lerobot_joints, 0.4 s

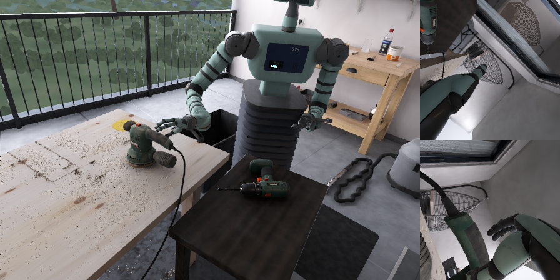R joints 7 39 -11 98 -42 -75 92, 497 -516 907, 41 -81 -42, 56 -14 82, 64, tips 13 0 105, 18 77 106, 4 77 105. L joints -4 4 -25 113 146 -22 50, 417 38 1012, 37 -26 89, -70 56 45, 22, tips 47 -87 63, 22 -118 85, 4 -126 89. Torso joints 256. Camera 1412 -335 1434, -86 1 -51, -3 100 7
{"right_j1.pos": 6.6, "right_j2.pos": 38.8, "right_j3.pos": -10.6, "right_j4.pos": 98.1, "right_j5.pos": -41.7, "right_j6.pos": -74.9, "right_j7.pos": 91.9, "right_grip.pos": 79, "right_thumb_x.pos": 12.8, "right_thumb_y.pos": 0.5, "right_thumb_z.pos": 104.6, "right_index_x.pos": 17.9, "right_index_y.pos": 76.6, "right_index_z.pos": 105.7, "right_middle_x.pos": 3.7, "right_middle_y.pos": 77.2, "right_middle_z.pos": 105.3, "left_j1.pos": -3.8, "left_j2.pos": 3.7, "left_j3.pos": -25.4, "left_j4.pos": 112.6, "left_j5.pos": 146.2, "left_j6.pos": -22.1, "left_j7.pos": 49.7, "left_grip.pos": 28, "left_thumb_x.pos": 46.8, "left_thumb_y.pos": -87.2, "left_thumb_z.pos": 62.7, "left_index_x.pos": 22.0, "left_index_y.pos": -117.9, "left_index_z.pos": 84.7, "left_middle_x.pos": 3.8, "left_middle_y.pos": -126.0, "left_middle_z.pos": 89.3, "t1.pos": 255.6}

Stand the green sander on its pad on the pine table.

{"right_j1.pos": 4.9, "right_j2.pos": 37.3, "right_j3.pos": -9.4, "right_j4.pos": 113.5, "right_j5.pos": -35.1, "right_j6.pos": -82.4, "right_j7.pos": 80.7, "right_grip.pos": 78, "right_thumb_x.pos": 13.1, "right_thumb_y.pos": 1.4, "right_thumb_z.pos": 104.5, "right_index_x.pos": 18.0, "right_index_y.pos": 76.8, "right_index_z.pos": 105.7, "right_middle_x.pos": 3.8, "right_middle_y.pos": 77.4, "right_middle_z.pos": 105.3, "left_j1.pos": -3.8, "left_j2.pos": 3.8, "left_j3.pos": -25.4, "left_j4.pos": 112.6, "left_j5.pos": 146.2, "left_j6.pos": -22.0, "left_j7.pos": 49.7, "left_grip.pos": 28, "left_thumb_x.pos": 47.7, "left_thumb_y.pos": -87.2, "left_thumb_z.pos": 62.8, "left_index_x.pos": 22.2, "left_index_y.pos": -120.3, "left_index_z.pos": 81.3, "left_middle_x.pos": 3.8, "left_middle_y.pos": -128.7, "left_middle_z.pos": 85.7, "t1.pos": 255.5}
